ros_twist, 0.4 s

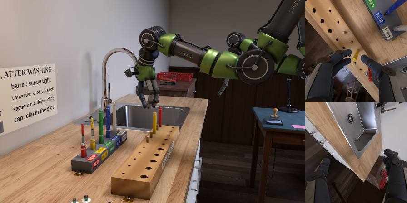R 393 -339 201, 67 -27 -70, 64 -27 72, 126, tips 0 -75 146, 12 74 147, -12 74 147. L 585 132 164, -15 12 -98, 76 -62 -20, 22, tips 0 20 145, 12 -19 147, -12 -19 146. Base. Camera 306 1034 365, 27 -94 -20, -96 -28 2

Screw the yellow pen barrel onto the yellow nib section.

right_twist: {linear: {x: 0.000, y: -0.001, z: 0.000}, angular: {x: 0.00, y: 0.00, z: 0.00}}
right_gripper: {position: 0.126}
right_thumb: {thumb_x: 0.000, thumb_y: 0.000, thumb_z: 0.000}
right_index: {index_x: 0.000, index_y: 0.000, index_z: 0.000}
right_middle: {middle_x: 0.000, middle_y: 0.000, middle_z: 0.000}
left_twist: {linear: {x: -0.020, y: -0.017, z: -0.078}, angular: {x: 0.02, y: 0.01, z: 0.22}}
left_gripper: {position: 0.022}
left_thumb: {thumb_x: 0.000, thumb_y: 0.000, thumb_z: 0.000}
left_index: {index_x: 0.000, index_y: 0.000, index_z: 0.000}
left_middle: {middle_x: 0.000, middle_y: 0.000, middle_z: 0.000}
cmd_vel: {linear: {x: 0.000, y: 0.000}, angular: {z: 0.000}}
